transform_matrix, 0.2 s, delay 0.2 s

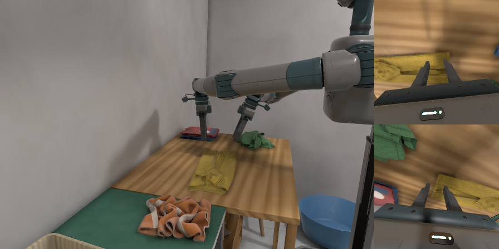R 492 -183 853, 34 6 -94, -21 98 -1, 45. L 640 -119 855, -11 6 -99, 16 -98 -8, 45. Base. Camera 335 1186 1254, 28 -93 -24, -96 -29 1
right matrix: -0.917 -0.212 0.338 0.492 -0.204 0.977 0.060 -0.183 -0.343 -0.014 -0.939 0.853; gripper: 0.045
left matrix: 0.981 0.159 -0.109 0.640 0.166 -0.984 0.058 -0.119 -0.098 -0.075 -0.992 0.855; gripper: 0.045
base: 0.000 0.000 0.000

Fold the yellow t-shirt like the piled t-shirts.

right matrix: -0.930 -0.081 0.357 0.501 -0.062 0.996 0.065 -0.172 -0.361 0.039 -0.932 0.792
left matrix: 0.992 0.070 -0.105 0.629 0.077 -0.995 0.069 -0.163 -0.100 -0.076 -0.992 0.792
